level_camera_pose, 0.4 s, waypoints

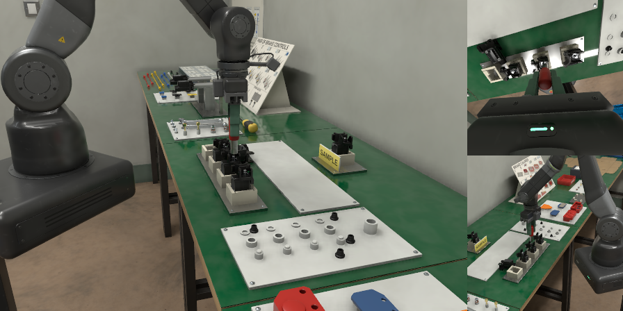R -1 266 873, 0 100 -1, 12 -1 -99, 23. Base. Camera 406, 0 35 94, 100 0 0
R500566468500600499512499401023 B500500500

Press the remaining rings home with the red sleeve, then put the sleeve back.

R505564451501599487512486402013
